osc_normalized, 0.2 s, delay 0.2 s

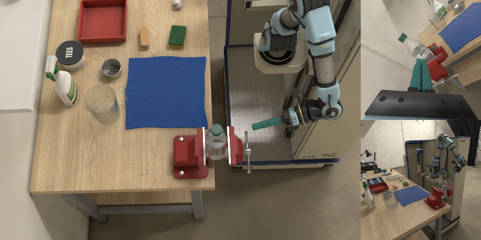R 551 -258 217, 14 -95 -28, -65 12 -75, 1. Camera 1110 -424 1612, -39 -6 -92, 1 100 -6

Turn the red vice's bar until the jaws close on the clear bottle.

[-0.014, 0.054, -0.197, -0.134, -0.385, -0.113, 1.00]
